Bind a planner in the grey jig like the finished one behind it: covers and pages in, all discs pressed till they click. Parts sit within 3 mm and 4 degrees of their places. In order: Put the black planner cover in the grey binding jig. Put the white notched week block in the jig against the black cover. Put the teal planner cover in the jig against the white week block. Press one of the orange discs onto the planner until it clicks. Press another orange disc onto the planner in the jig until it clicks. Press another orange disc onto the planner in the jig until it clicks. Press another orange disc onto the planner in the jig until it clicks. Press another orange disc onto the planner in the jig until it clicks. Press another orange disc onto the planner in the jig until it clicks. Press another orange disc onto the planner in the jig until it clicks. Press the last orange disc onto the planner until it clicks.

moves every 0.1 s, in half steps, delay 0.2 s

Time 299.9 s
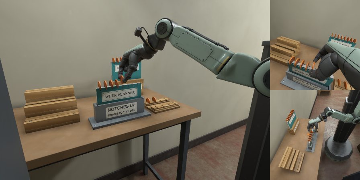C516 R488528413457590489454488588019t519529648i520580650m508554575r487551567e589515341

R501506502
R501512502
R500516500
R500518500
R502516499
R502512499
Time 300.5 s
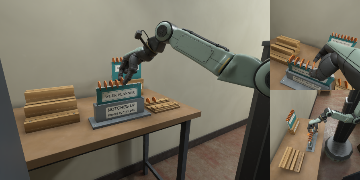C516 R488531413457590489454488588019t519529648i520580650m508554575r487551567e589515340

hold
R500504500
hold
hold
R500506500t500512498i502488498m500500501r500500501
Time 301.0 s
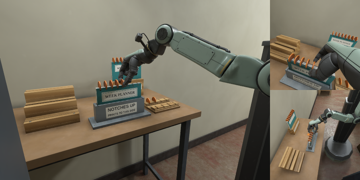C516 R488533413456589489454488588019t520529648i520581650m508554575r487551567e590515339

R499508498t500520495i503480495
R501514497t501524494i504476493
R501520497t501525493i504474492
Rr500500499
Rt500524493
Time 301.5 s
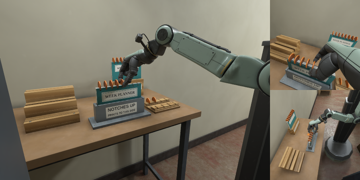C516 R488533413456589490454487588018t521531648i521581650m508554576r486551568e590515339

hold
hold
R498504501t500512498i502486497
R498494501t500499500i500499500
R498494501i500501500
hold
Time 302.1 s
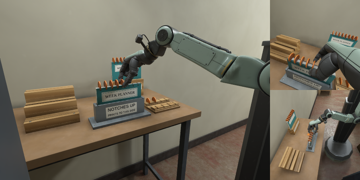C516 R488533413456589489454488588018t521531648i521581650m508554576r487551567e590515339

Rt501500500i500501500
hold
Rt500495500i499504500m500500501r500500501
Rt499494500i499507499m500499506r500498506
Ri500505499m500498509
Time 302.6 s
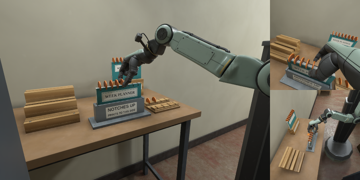C516 R488533413457590489454488588022t521528648i520583650m508554576r487551567e590515339

Rt499499500i500502500m500498509r500499506
Rt499498500i500502500m500500506r500499507
R500498500t500495500i500505500m500500504
R500496500t500492500i500508500
R500492500t500491500i500508500
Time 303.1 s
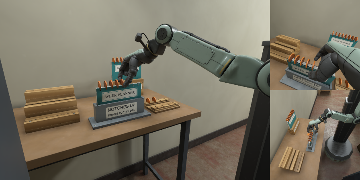C516 R488533413457590489454488588029t520523648i520590650m508552587r487549576e590515339

R500482500m500500501r500500501
R500470500
R508460507
R522454520
R540466540
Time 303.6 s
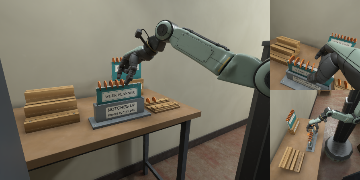C516 R488529413457589489454488588044t520513648i520599650m508552590r487548579e589515340

R558492558497500499500
R570516568
R571530569498500496500
R567540567
R566548563499502498500
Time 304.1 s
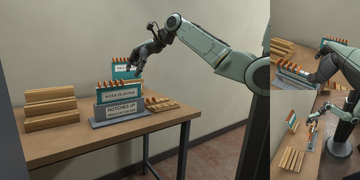C516 R500523425457589488454489588044t520513648i520599650m508552590r487548580e587515344

R561558559499502498500
R557566556
R553572552498500496500
R551574548
R543572541
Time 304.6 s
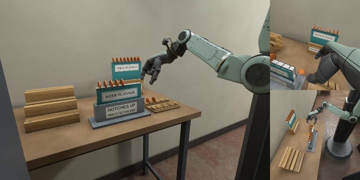C516 R518538442458590487454491588044t520513648i520599650m508552590r487548580e588514347

R531570529
R517558516
R507540505
R501522502
R500510500
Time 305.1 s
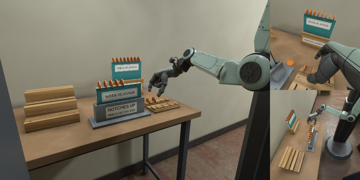C516 R528557452459590486453493588044t520513648i520599650m508552590r487548580e589514352

hold
hold
hold
R499514498499500498500t500506500i500496500
R499528498t500509500i500493500
R500528500t500511500i500490500
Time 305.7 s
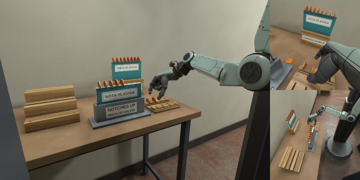C516 R529560452459590486454492588044t520513648i520599650m508552590r487548580e589514351

R500520500t500511500i500489500
R500510500500502500500t500510500i500489500
Rt500509500i501489500
Rt500507500i500495500
Rt500498500i500499500
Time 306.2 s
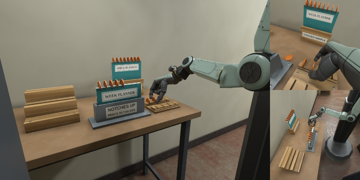C516 R528566452460591486454493588023t519527649i520585650m508552590r487548580e589514352

Rt500502499i500495499m500500499r500500499
Rt501506498i501491498m500499496r500500496
R500498500t501509498i501491498
R500484500t501511498i502490498m500500496r500500496
R499468498m500500496r500500497
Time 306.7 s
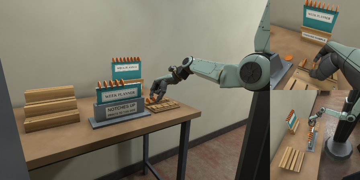C516 R528566452460591486454493589018t519529648i520581650m508552588r487549578e589514351

R495448494i501490498m500500496r500500497
R487432487t501509498m500500496r500501497
R472426472501498502500
R459428458m500500496r500501497
R452430450501500502500
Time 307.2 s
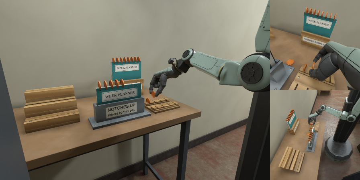C516 R527555450460591486454493589017t520530648i520581650m508552581r487549573e589514350

R450432449501500502500m500501497r500501497
R449434447501500502500
R449434447501498502500
R447436444502498504500m500502499r500501499
R444442443
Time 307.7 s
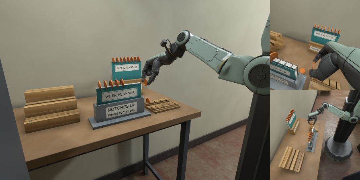C516 R514536437459590488455491589018t520530648i520581650m508553577r487550568e589515345

R441454440
R440468439501498502500
R450500449502498504500
R464528464
R481536480
